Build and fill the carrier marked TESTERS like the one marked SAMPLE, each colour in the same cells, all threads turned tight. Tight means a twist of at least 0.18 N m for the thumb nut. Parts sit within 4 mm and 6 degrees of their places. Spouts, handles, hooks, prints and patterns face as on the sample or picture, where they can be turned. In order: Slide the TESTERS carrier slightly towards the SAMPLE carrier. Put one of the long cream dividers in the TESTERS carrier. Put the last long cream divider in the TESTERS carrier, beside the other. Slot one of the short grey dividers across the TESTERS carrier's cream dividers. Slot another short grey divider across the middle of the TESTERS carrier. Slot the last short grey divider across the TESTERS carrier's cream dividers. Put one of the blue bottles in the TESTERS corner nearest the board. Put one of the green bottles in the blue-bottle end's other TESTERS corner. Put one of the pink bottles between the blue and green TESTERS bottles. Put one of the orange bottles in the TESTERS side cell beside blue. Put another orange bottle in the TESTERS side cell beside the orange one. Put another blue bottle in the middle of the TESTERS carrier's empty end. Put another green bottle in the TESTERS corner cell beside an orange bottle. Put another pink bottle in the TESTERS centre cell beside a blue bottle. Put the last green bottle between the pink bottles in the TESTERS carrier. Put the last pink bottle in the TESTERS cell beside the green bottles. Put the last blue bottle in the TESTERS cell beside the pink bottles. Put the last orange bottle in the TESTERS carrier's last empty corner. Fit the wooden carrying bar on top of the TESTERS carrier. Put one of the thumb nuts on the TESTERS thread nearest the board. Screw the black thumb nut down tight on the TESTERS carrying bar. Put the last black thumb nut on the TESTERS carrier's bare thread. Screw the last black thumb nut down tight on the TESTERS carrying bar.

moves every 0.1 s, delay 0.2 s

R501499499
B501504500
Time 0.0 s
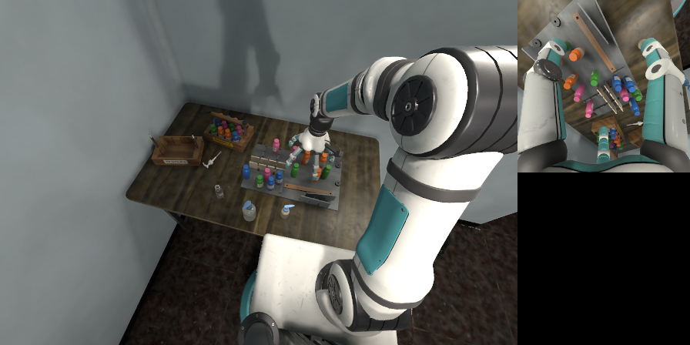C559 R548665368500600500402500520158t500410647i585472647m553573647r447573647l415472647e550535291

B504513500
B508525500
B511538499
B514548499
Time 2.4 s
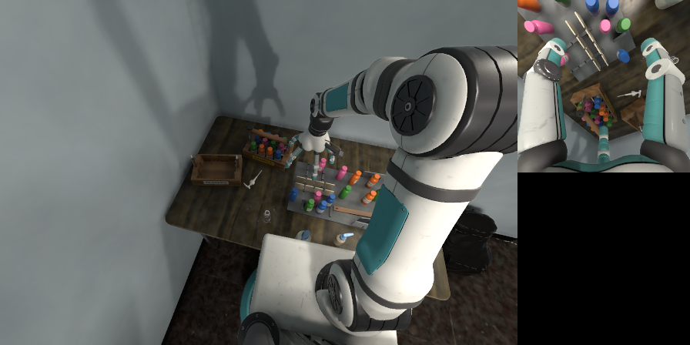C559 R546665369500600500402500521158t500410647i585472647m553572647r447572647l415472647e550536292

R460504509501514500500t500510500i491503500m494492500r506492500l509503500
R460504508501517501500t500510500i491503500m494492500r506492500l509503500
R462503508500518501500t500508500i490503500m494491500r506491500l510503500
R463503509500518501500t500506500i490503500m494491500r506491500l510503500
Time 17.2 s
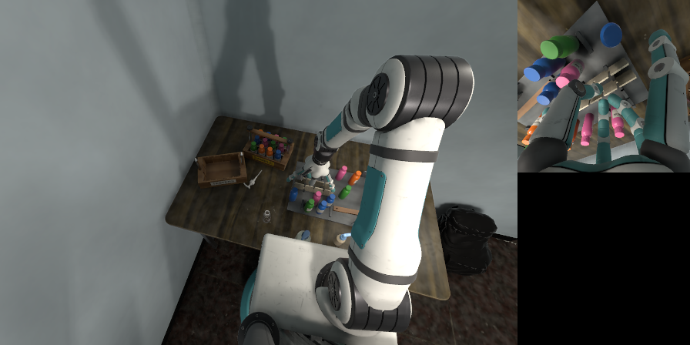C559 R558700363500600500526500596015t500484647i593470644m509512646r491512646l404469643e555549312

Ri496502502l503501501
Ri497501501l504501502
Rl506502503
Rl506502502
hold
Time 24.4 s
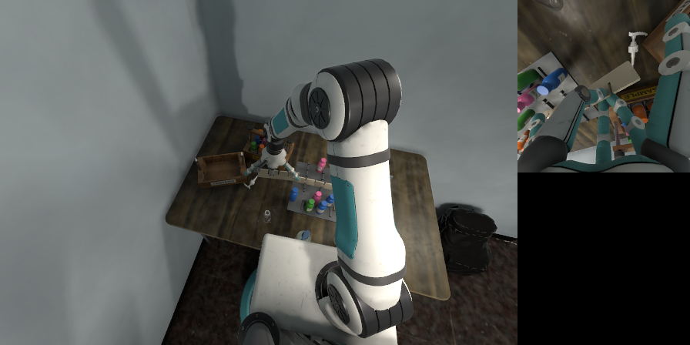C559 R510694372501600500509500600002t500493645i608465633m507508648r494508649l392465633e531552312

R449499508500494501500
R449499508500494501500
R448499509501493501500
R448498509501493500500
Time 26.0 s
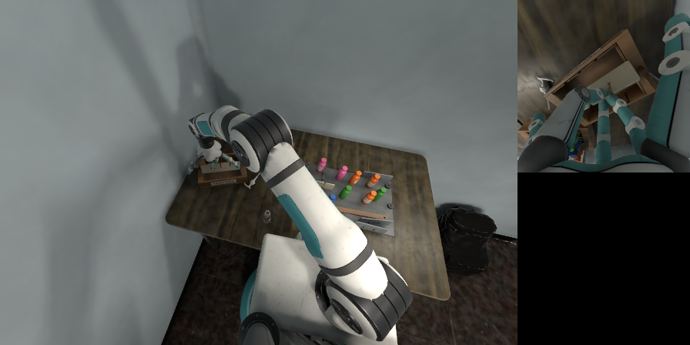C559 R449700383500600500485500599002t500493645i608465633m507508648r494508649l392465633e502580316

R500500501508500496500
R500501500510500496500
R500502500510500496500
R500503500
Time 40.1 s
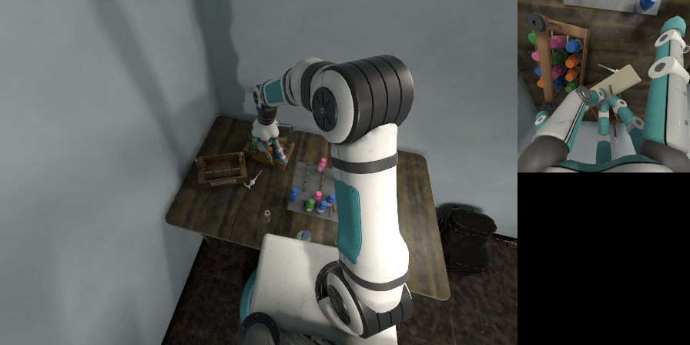C559 R504670386500600500414500450003t500494645i606466635m506509648r494509648l396466637e532548307

R482497503500481500500
R482497503500481500500
R482497503500480501500
R482498503500480501500
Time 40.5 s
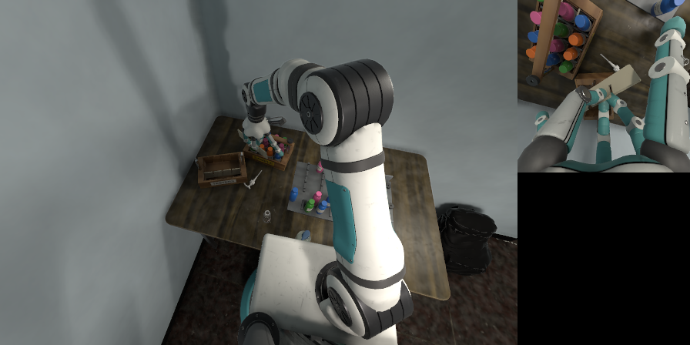C559 R496669388500600500431500427003t500494645i606466635m506509648r494509648l396466637e528551309

R482497504501481500500
R481497504501481500500
R481498503500481500500
R482497503500481501500
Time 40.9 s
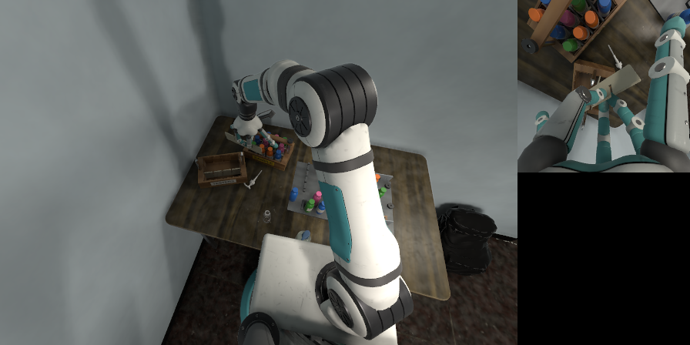C559 R488669390500600500455500410003t500494645i606466635m506509648r494509648l396466637e525553310

R482497503500480501500
R482497503500480500500
R480498504500481500500
R477500504501481500500
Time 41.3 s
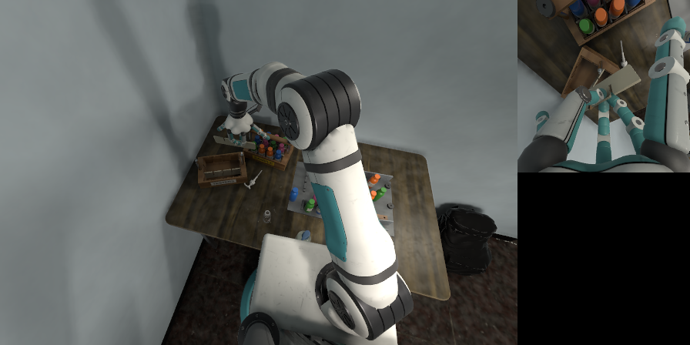C559 R480668392500600500483500401003t500494645i606466635m506509648r494509648l396466637e521557312

R470504506501483500500
R465512507500485501500
R471529506500491501500
R484544503
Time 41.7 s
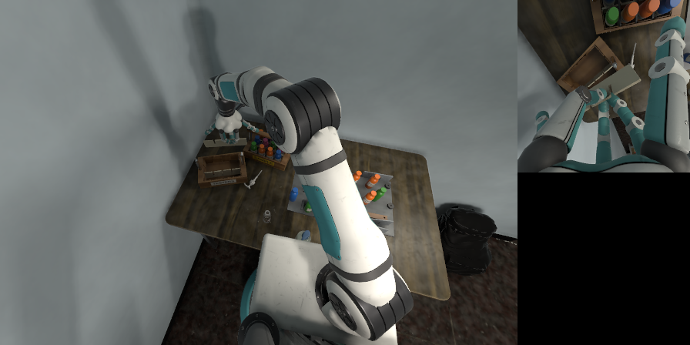C559 R468669395500600500510500401003t500494645i606466635m506509648r494509648l396466637e514565315

R495551501
R500550500
R501543499
R501532498
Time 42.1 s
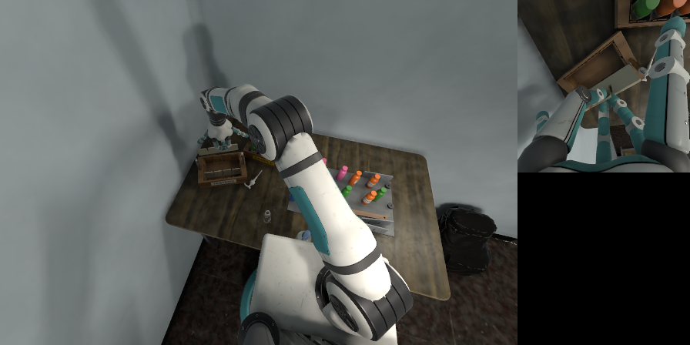C559 R462686396500600500516500401003t500494645i606466635m506509648r494509648l396466637e510575319

R501517498
hold
hold
R501498499
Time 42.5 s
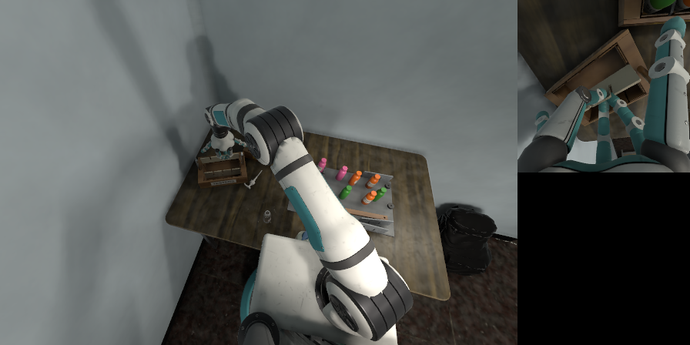C559 R462700396500600500515500401003t500494645i606466635m506509648r494509648l396466637e508583322

hold
R501501498499500502500
R502503496498500503500
R503504496498500504500
R501503497498500504500
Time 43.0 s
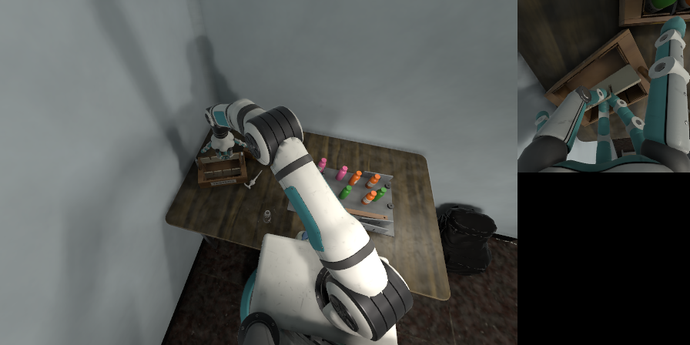C559 R462701396498600499515500401003t500494645i606466635m506509648r494509648l396466637e509583323

R501503498
R501504499
R502504499
R503503499
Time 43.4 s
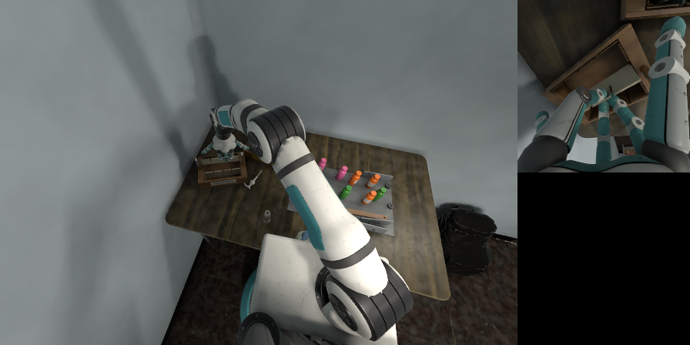C559 R462703395494600497515498401003t500494645i606466635m506509648r494509648l396466637e510583323

R503502499501500499500
R501502499501500497500
R499502499
R498503500500500498500
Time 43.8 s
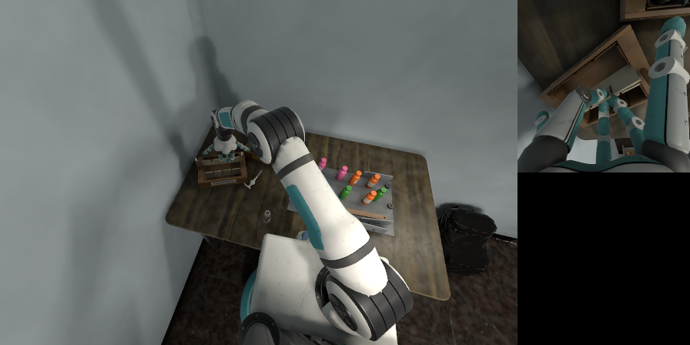C559 R463705395495600498515498401003t500494645i606466635m506509648r494509648l396466637e509585324

R499503501
R499503502501500499500
R500503501
R500504499
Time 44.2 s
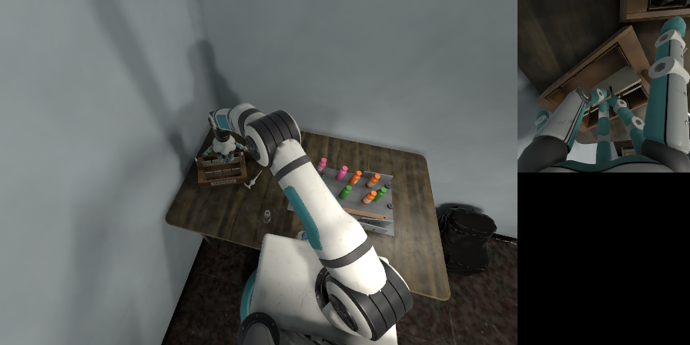C559 R462707396498600498515498401003t500494645i606466635m506509648r494509648l396466637e508588324

R501504499
R501504499
R501504500
R500504500
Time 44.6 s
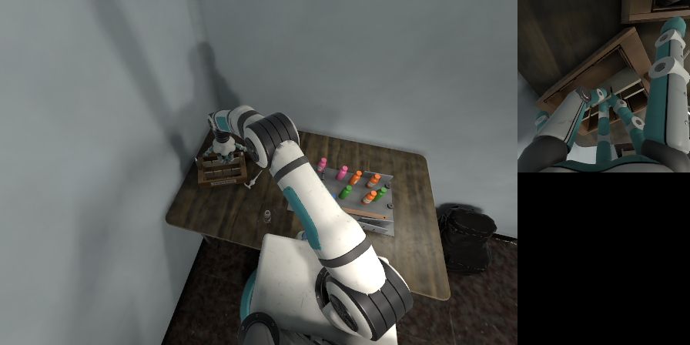C559 R462709396499600498515498401003t500494645i606466635m506509648r494509648l396466637e508589325

R500505499
R501505498
R501504499
R501504499
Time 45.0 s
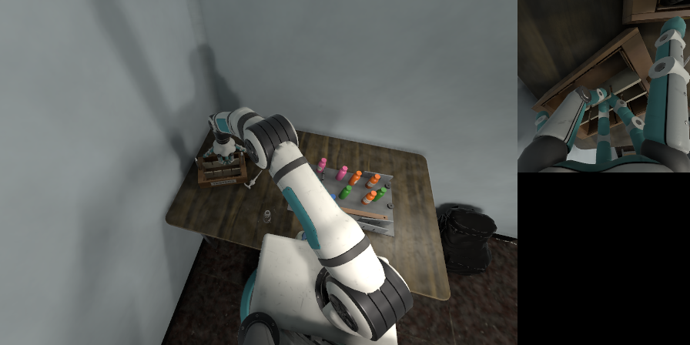C559 R462711396499600498515498401003t500494645i606466635m506509648r494509648l396466637e507591325

R501505499
R501505499
R501504499
R501503498
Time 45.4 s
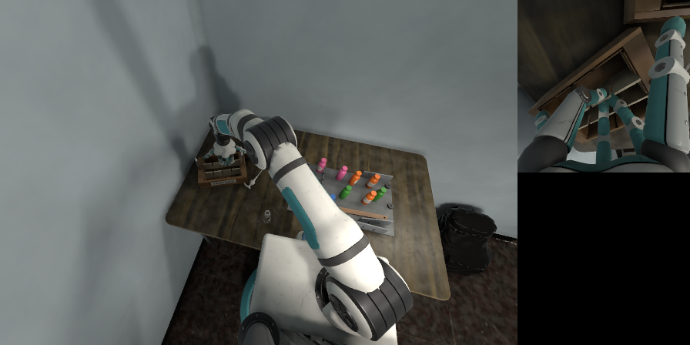C559 R462714396499600498515498401003t500494645i606466635m506509648r494509648l396466637e507593326

R501503498
hold
hold
hold
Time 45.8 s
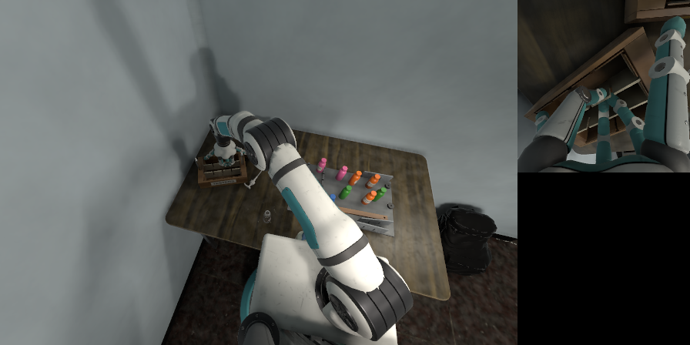C559 R462716396499600498515499401003t500494646i606466635m506509648r494509647l396466637e507594326

Rt500508496m496495497r504495497l498499498
Rt500502499i501500499m499498499r501498499l499500500
Rt500499500i501500500m500501500r500501500
Rm500501500r500501500
Rt500500499i501500499m501501499r499501499
Rt500499499
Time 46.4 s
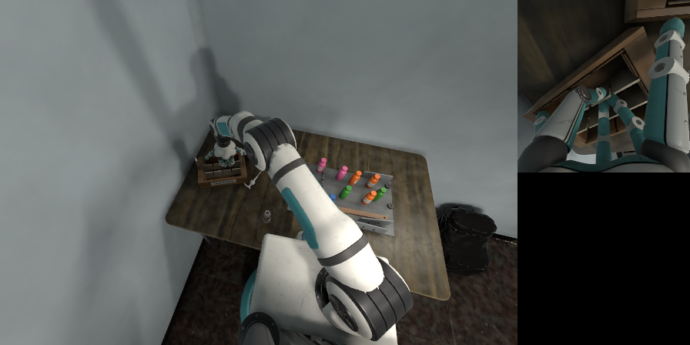C559 R462716396499600498515499401006t500492646i605466636m507510649r493510648l396466637e507594326

Rt500497500m502503500r498503500
Rt500493500i502499498m503504500r498504500l498499498
Rt500493501i505498496r499502500l495498496
Rt500496501i505498495m501501499l494498495
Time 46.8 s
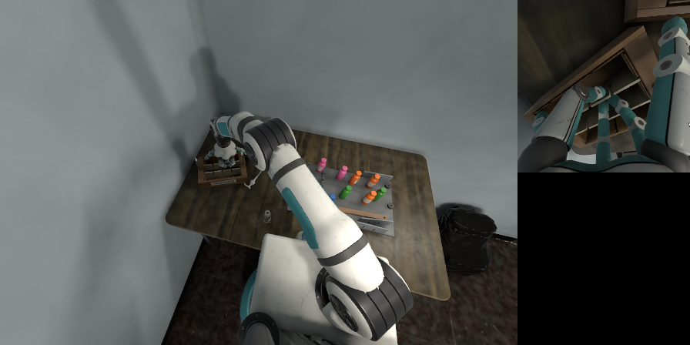C559 R462716396499600498515498401012t500489646i606466635m509512648r491512647l395466636e507594326

R500495500i504498496m500500499l494498495
R501483499i503499498
R502469499500501499500
R507456498501505499500l499500499
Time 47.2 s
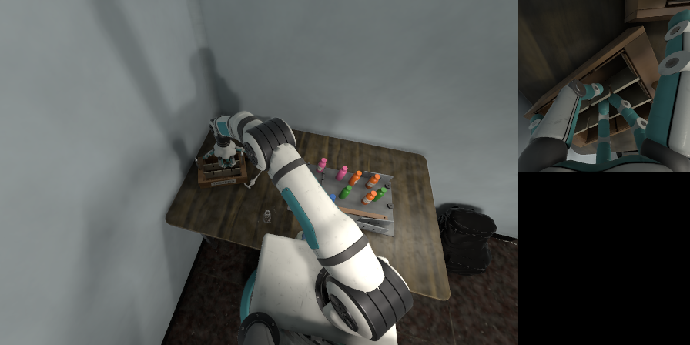C559 R462713396498600498515499401016t500484647i612463630m509513647r491513647l388464630e507592325

R513450497502509499500
R522452497501514499500i501500499
R527460496500517499500l498499498
R530470497500519500500
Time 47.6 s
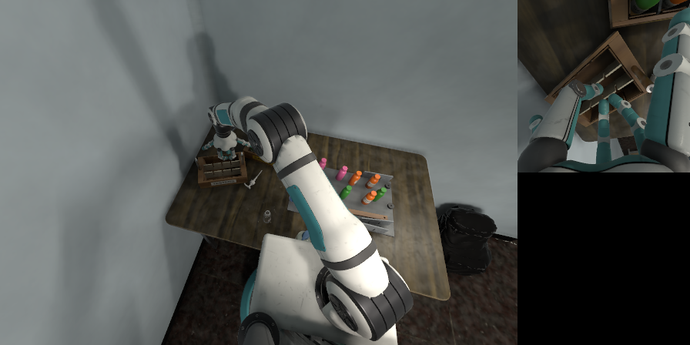C559 R466697396500600500506500400016t500485647i612464630m509513647r491513647l389464631e510580322

R531477496500520500500
R531481496499519500500i502499498l499500499
R532484496499519499500
R534487496500519499500
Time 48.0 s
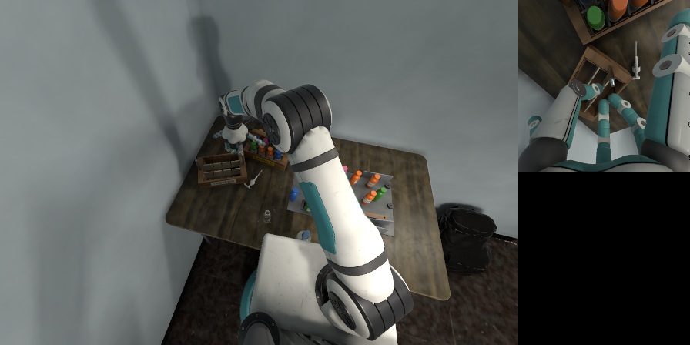C559 R478685394500600501477500403016t500485647i611464631m509513647r491513647l387463629e517567318

R535489496500519500500
R536491496500519500500
R536493496500519500500
R536494496500519500500
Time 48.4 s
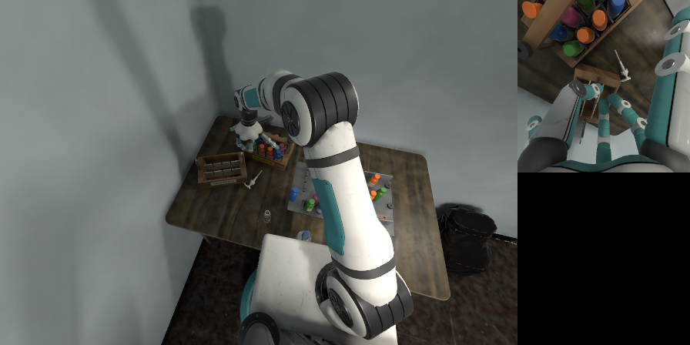C559 R494679393500600500448500415016t500485647i613463629m509513647r491513647l387464629e526558315

R536495496500519500500
R536497495500519499500
R536498495500519499500
R537498496500519500500
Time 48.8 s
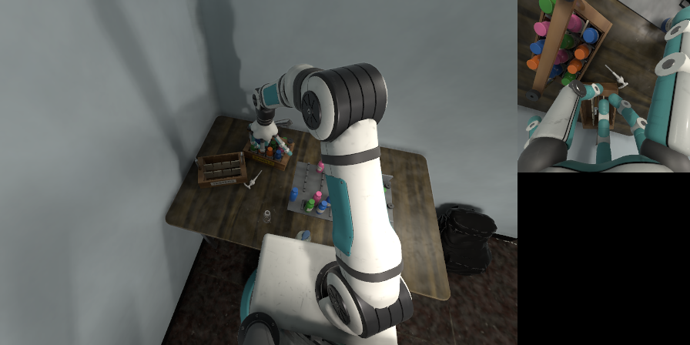C559 R509678392500600500426500433016t500485647i613463629m509513647r491513647l387464629e533553313

R537498496500519500500
R536498496500520500500
R536498496500519500500
R536499495500519500500
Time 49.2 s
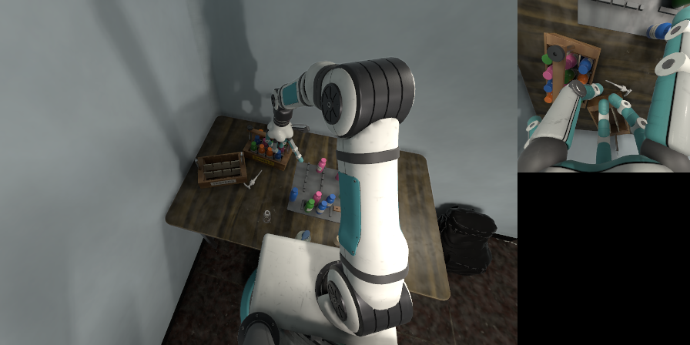C559 R523678390500600500411500454016t500485647i613463629m509513647r491513647l387464629e539551312

R536498495500519499500
R537498495500519499500
R537498496500519500500
R536499496500519500500
